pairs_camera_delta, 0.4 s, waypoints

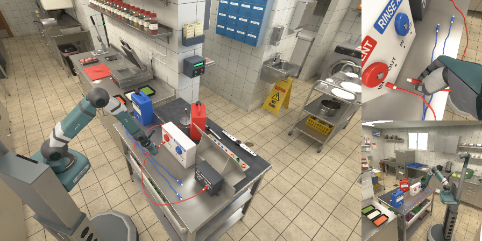R -175 198 1382, 8 7 99, 44 89 -10, 3, tips 17 34 124, 16 59 125, 7 45 63. Base. Camera 1138, 1 -77 -64

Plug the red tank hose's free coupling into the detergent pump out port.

position x=+49 y=+22 z=+26 rotation rx=+1.5 ry=+4.8 rz=+5.7 grip=-3 thumb thumb_x=+2 thumb_y=+19 thumb_z=-7 index index_x=+3 index_y=-18 index_z=-8 middle middle_x=+0 middle_y=+0 middle_z=+0 | base forward=+0 left=+0 turn_left=+0.0
